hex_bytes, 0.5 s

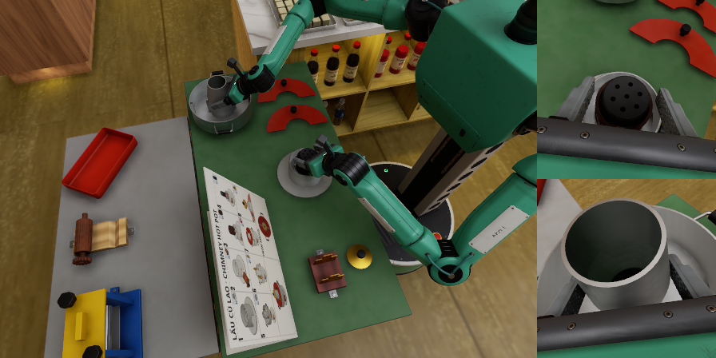R -201 881 856, -78 59 21, 26 0 97, 93. L 106 849 569, -47 60 65, 81 0 59, 74. Base. Camera 970, -2 87 49, 100 2 0

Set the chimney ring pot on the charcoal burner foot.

9037BF6CD8138117FE3FF7C678057E8F47F6741541800800800
